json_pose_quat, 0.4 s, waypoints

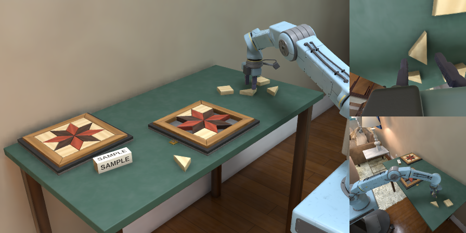R 679 -325 47, 0 0 -100, 89 -46 0, 52. Base. Camera -181 957 659, 65 -62 -44, -70 -71 -4
{"arm": {"position": [0.679, -0.325, 0.047], "rotation": [0.002, -0.855, -0.518, -0.001], "gripper": 0.052}, "base": [0.000, 0.000, 0.000]}

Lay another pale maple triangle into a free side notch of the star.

{"arm": {"position": [0.679, -0.325, 0.029], "rotation": [0.001, -0.855, -0.519, -0.001]}}
